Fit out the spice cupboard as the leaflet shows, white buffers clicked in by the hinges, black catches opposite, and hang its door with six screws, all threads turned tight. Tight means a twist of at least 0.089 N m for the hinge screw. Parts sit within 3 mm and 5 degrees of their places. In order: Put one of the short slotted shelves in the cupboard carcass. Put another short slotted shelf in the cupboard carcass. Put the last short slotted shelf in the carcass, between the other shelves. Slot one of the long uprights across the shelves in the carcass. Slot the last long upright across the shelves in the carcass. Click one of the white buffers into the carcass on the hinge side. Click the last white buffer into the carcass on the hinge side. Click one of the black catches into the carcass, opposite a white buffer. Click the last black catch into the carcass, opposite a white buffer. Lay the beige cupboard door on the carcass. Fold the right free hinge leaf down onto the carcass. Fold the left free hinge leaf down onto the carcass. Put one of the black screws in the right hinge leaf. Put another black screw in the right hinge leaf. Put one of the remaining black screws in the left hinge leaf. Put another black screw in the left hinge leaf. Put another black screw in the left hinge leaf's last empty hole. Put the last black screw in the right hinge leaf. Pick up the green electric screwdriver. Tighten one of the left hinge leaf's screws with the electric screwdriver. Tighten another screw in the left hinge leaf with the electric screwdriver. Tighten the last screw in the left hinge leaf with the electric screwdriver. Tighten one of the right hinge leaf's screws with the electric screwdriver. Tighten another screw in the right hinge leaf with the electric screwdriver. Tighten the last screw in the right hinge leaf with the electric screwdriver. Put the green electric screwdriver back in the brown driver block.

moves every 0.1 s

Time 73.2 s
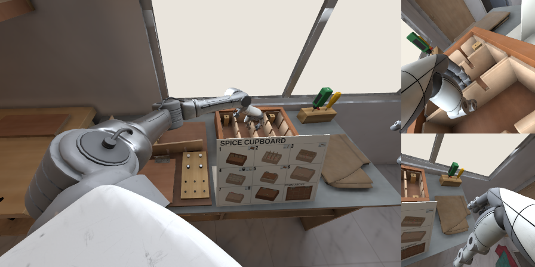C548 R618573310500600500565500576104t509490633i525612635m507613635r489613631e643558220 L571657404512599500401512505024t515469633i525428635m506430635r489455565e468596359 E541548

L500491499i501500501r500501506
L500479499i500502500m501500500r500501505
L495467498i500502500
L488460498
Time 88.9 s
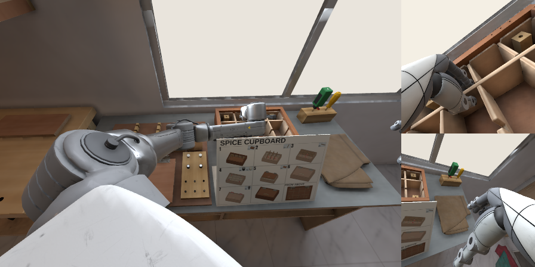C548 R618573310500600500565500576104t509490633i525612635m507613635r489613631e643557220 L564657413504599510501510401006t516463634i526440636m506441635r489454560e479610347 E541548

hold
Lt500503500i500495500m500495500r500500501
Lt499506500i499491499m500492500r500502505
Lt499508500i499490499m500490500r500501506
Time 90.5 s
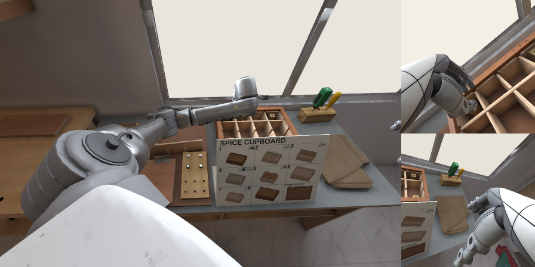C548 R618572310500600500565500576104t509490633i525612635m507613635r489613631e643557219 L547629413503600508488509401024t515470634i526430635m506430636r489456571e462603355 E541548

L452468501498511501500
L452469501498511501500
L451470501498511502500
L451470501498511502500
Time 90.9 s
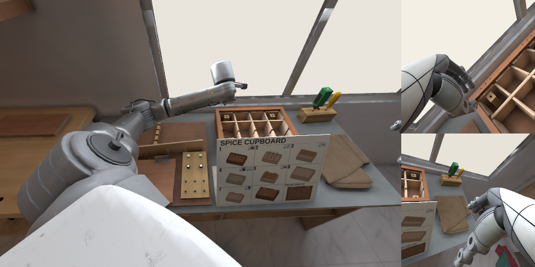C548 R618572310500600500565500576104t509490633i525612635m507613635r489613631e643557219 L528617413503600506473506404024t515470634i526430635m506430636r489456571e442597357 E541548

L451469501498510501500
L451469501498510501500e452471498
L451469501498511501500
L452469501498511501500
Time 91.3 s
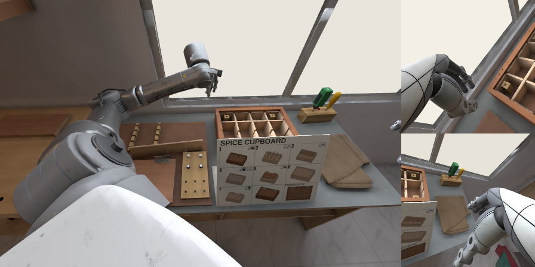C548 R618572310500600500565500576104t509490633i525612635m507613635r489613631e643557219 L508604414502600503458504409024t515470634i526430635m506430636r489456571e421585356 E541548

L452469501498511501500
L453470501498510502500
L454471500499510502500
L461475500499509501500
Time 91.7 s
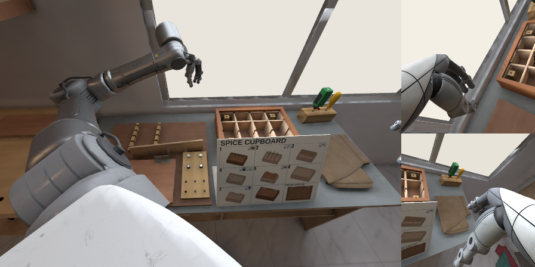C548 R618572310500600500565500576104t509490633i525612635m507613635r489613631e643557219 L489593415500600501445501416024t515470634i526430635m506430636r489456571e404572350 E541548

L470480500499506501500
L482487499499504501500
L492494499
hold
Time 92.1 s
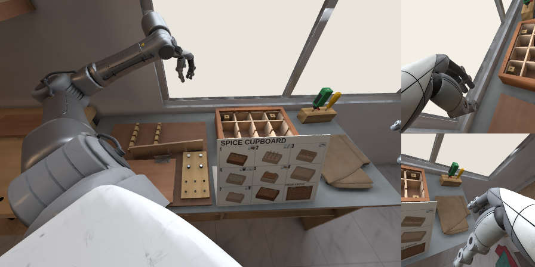C548 R618572310500600500565500576104t509490633i525612635m507613635r489613631e643557220 L482589415500600500441500419024t515470634i526430635m506430636r489456571e398567347 E541548

hold
L500499498
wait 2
L500499497
hold
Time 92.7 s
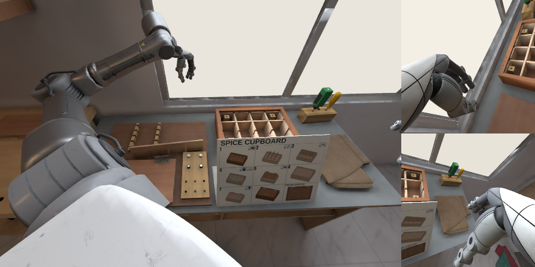C548 R618572310500600500565500576104t509490633i525612635m507613635r489613631e643557220 L482589415500600500441500419024t515470634i526430635m506430636r489456571e397567347 E541548

hold
hold
R500499499
R500498501501498498500
R499496506502495496500
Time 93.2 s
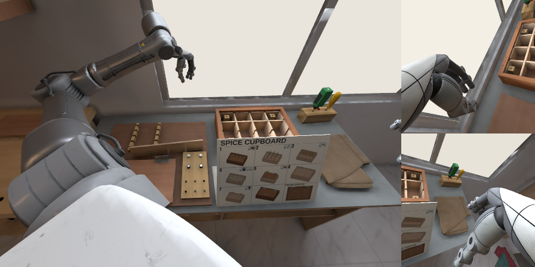C548 R618572311502600500564499577104t509490633i525612635m507613635r489613631e643557220 L482589415500600500441500419024t515470634i526430635m506430636r489456571e397567347 E541548

R498494513503491493500
R497491520504487489500
R495487525505483484500e498491512
R493484530506479480500e497491514
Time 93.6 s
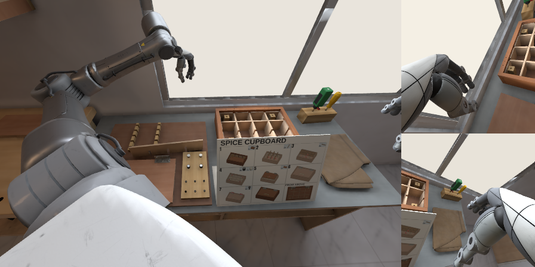C548 R617568321519598508545484588104t509490633i525612635m507613635r489613631e642555224 L482589415500600500441500419024t515470634i526430635m506430636r489456571e397566347 E541548

R491480534507476475500e496490516 L500498498
R488476537507472470500e496487516
R482473540507469463500e495485518
R476469542507467456500
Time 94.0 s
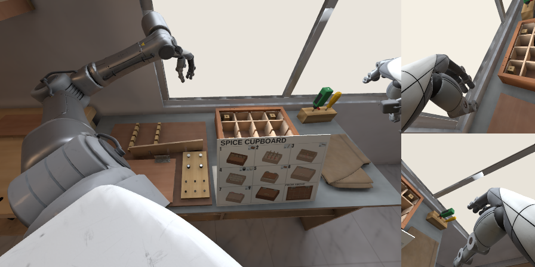C548 R613557338553579530496467594104t509490633i525612635m507613635r489613631e641549230 L483588415500600500441500419024t515470634i526430635m506430636r489456571e397567347 E541548

R467465542507466450500
R457465539507465443500
R445465535508463436500
R433468530509463429500
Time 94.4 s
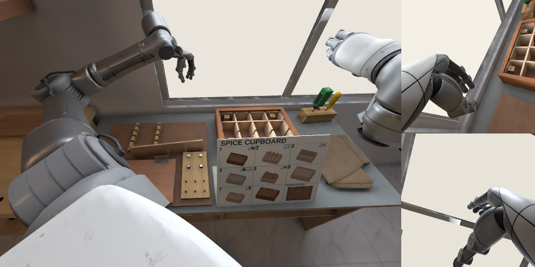C548 R594541356571518569432492573104t509490633i525612635m507613635r489613631e637542240 L483589415500600500441500419024t515470634i526430635m506430636r489456571e398567347 E541548

R422471523512462424500
R416477514515462423500
R418485504517463425500
R426497497517464429500
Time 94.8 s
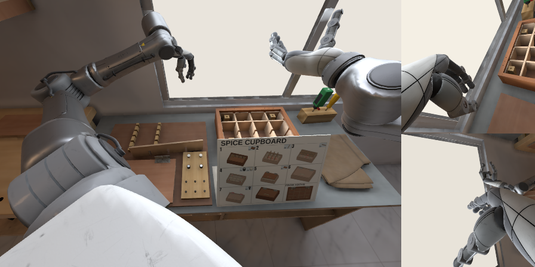C548 R558530362507451587433562540104t509490633i525612635m506613635r489613631e632531247 L483589415500600500441500419024t515470634i526430635m506430636r489456571e398567347 E541548

R437513491516466431500
R448529487515468432500
R458541484514468431500
R469548482512468432500
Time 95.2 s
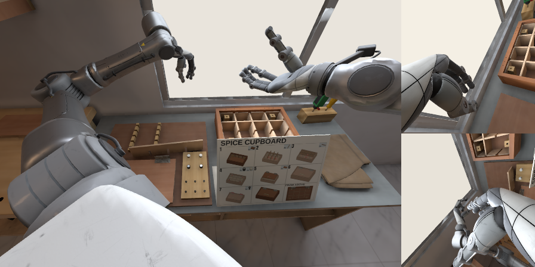C548 R535544356427469561495592540104t509490633i525612635m506613635r489613631e628523250 L483589415500600500441500419024t515470634i526430635m506430636r489456571e398567347 E541548

R481551482510469434500e485482514
R496549484509471436500e483482515
R512544489507474438500e481480515
R526537494504478441500e480479514
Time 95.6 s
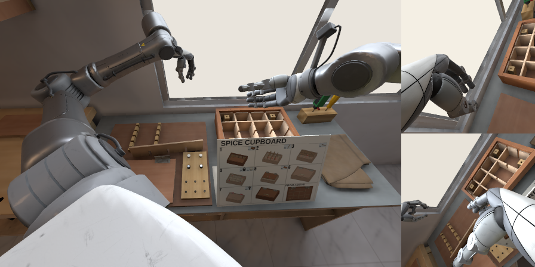C548 R535567350413542527549563560104t509490633i525612635m506613635r489613631e622514255 L483589415500600500441500419024t515470634i526430635m506430636r489456571e398567347 E541548

R538527499502482445500e480480513
R545517502500485449500e480481512
R548507504499488453500e481483511
R547499504498492458500e482485510
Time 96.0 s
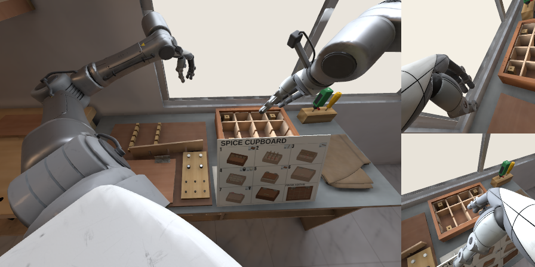C548 R555575351457589513565521573104t509490633i525612635m506613635r489613631e615506259 L483589414500600500441500419024t515470634i526430635m506430636r489456571e398567347 E541548

R544492504498495463500e484487508
R538488503498497469500e485488507
R531486502498498474500e487491507
R524487500498499480500e490494506
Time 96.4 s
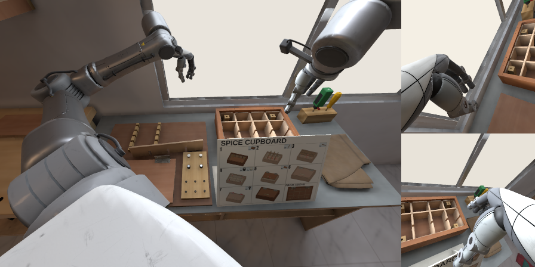C548 R572571353497600509566495575104t509490633i525612635m506613635r489613631e610501261 L483588414500600500441500419024t515470634i526430635m506430636r489456571e398567347 E541548

R517489499499500486500e493496505
R510493499499501492500
hold
hold
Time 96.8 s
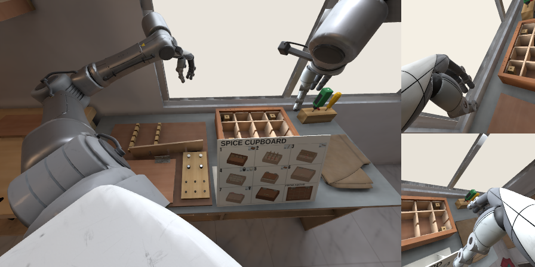C548 R576569353507599507565490575104t509490633i525612635m506613635r489613631e608499261 L483589414500600500441500419024t515470634i526430635m506430636r489456571e398567347 E541548

hold
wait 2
R500499497
R500498496
hold
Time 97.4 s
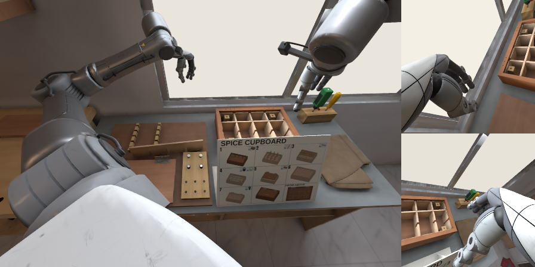C548 R576569352507599508565490575104t509490633i525612635m506613635r489613631e608499261 L483589414500600500441500419024t515470634i526430635m506430636r489456571e398567347 E541548

hold
hold
B500500501
B500499507
B500499518
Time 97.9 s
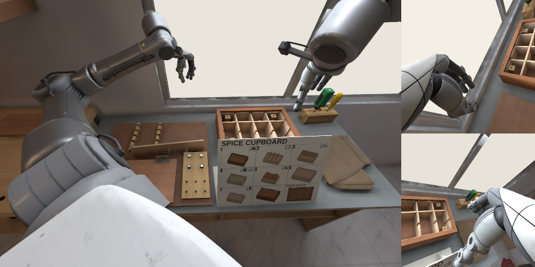C548 R576569352507599508565490575104t509490633i525612635m506613635r489613631e608499260 L483589414500600500441500419024t515470634i526430635m506430636r489456571e398567347 E541548

B500498529
B501498539
B501497549
B501496558
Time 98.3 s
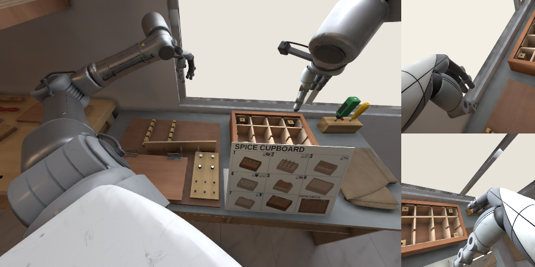C548 R576569352507599507565490575104t509490633i525612635m506613635r489613631e608499259 L483589414500600500441500419024t515470634i526430635m506430636r489456571e400567349 E541548

B501495565
B501495572
B501495577
B501495581
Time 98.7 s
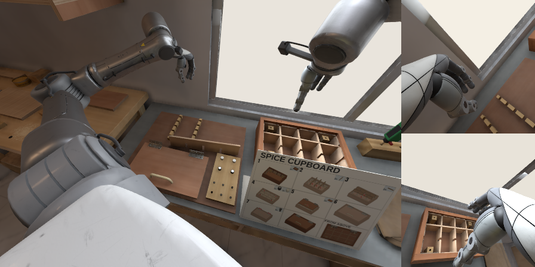C548 R576569352507599507565490575104t509490633i525612635m506613635r489613631e608499258 L483589414500600500441500419024t515470634i526430635m506430636r489456571e401567350 E541548

B502495584
B502495584
B502495583
B501495582
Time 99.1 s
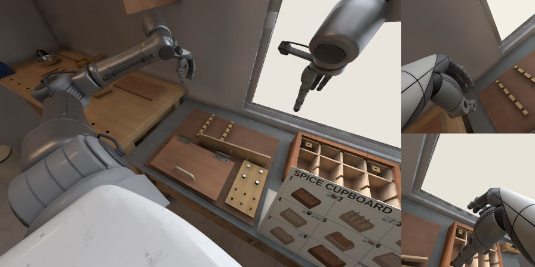C548 R576569352507599507565490575104t509490633i525612635m506613635r489613631e609499258 L483589414500600500441500419024t515470634i526430635m506430636r489456571e401567349 E541548

B501495579
B501495573
B501495567
B501496560
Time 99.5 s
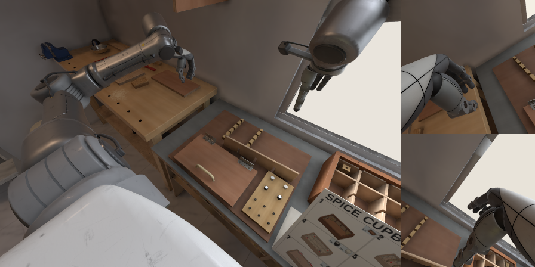C548 R576569352507599507565490575104t509490633i525612635m506613635r489613631e609499259 L483589414500600500441500419024t515470634i526430635m506430636r489456571e401567349 E541548

B501497552
B501498541
B500498531
B500499521
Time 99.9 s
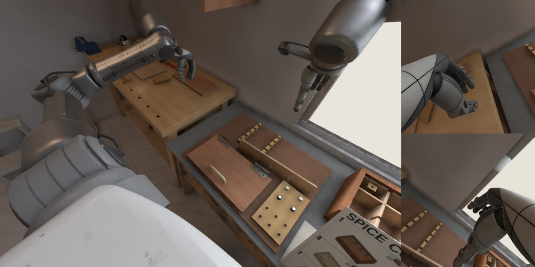C548 R576569352507599507565490575104t509490633i525612635m506613635r489613631e608499260 L483589414500600500441500419024t515470634i526430635m506430636r489456571e399567347 E541548

B500499511
hold
hold
hold
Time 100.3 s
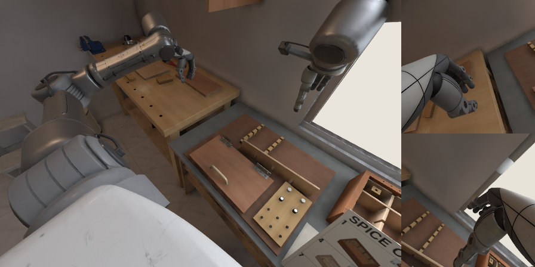C548 R576569352507599507565490575104t509490633i525612635m506613635r489613631e608499261 L483589414500600500441500419024t515470634i526430635m506430636r489456571e398567347 E541548

hold
R499499498
hold
hold
hold
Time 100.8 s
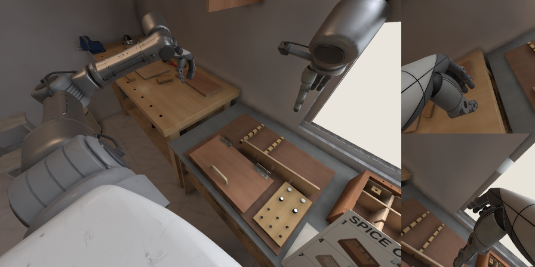C548 R576569352507599508565490575104t509490633i525612635m506613635r489613631e608499261 L483589414500600500441500419024t515470634i526430635m506430636r489456571e398567347 E541548

R500500498 L500500498
R500505498e499508502 L500504498e502507501
R500512498e499515502 L500511498e502514502
R500519498e499522502 L500519498e502521502
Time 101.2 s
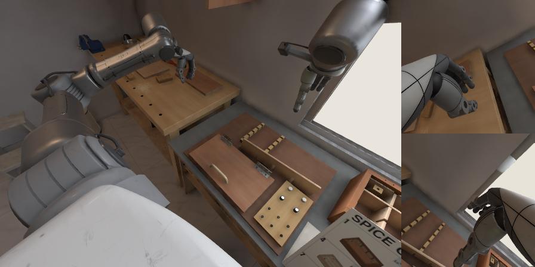C548 R576569352507599507565490575104t509490633i525612635m506613635r489613631e608498261 L483589414500600500441500419024t515470634i526430635m506430636r489456571e398566347 E541548

R500524499e500526503 L500525499e502525501
R500527499e500527504 L500526499e502526500
R500524498e500524503 L500523498e502523501
R500520498e499522502 L500519498e501521501
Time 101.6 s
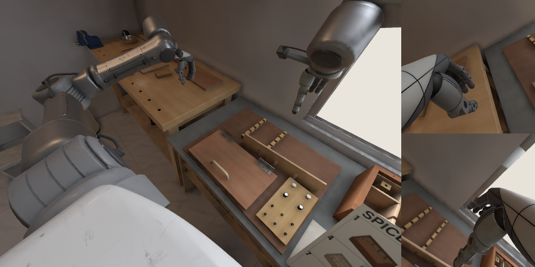C548 R576571352507599507565490575104t509490633i525612635m506613635r489613631e608499262 L483591414500600500441500419024t515470634i526430635m506430636r489456571e398567346 E541548

R500519498e499523501 L500518498e502522501
R500520498e499524502 L500519498e502523502
R501521498e500524502 L500521498e502523501
R501520498e500523502 L500520499e502522501
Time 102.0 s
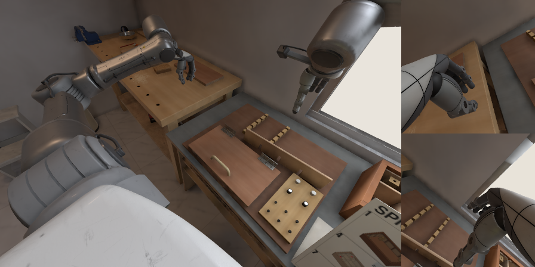C548 R576571352507599507565490575104t509490633i525612635m506613635r489613631e608499262 L483591414500600500441500419024t515470634i526430635m506430636r489456571e398567347 E541548

R500519498e499522502 L500518499e502521502
R500517498e499522501 L500516498e502520502
R500513498e498520501 L500513498e502518502
R500506499e499512501 L500506498e502511502
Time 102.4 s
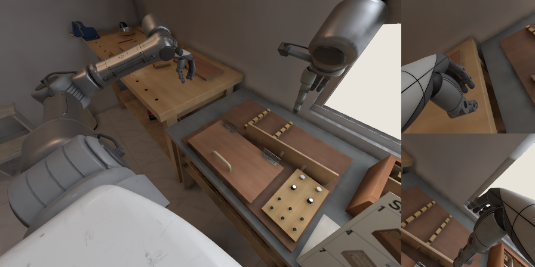C548 R576569352507599507565490575104t509490633i525612635m506613635r489613631e608498261 L483589415500600500441500419024t515470634i526430635m506430636r489456571e398566347 E541548

hold
hold
hold
R500500498
hold
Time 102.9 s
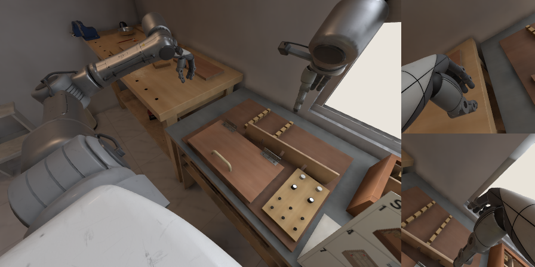C548 R576569353507599508565490575104t509490633i525612635m506613635r489613631e608499261 L483589415500600500441500419024t515470634i526430635m506430636r489456571e398567347 E541548

E488499
E462498
E427497
E394496
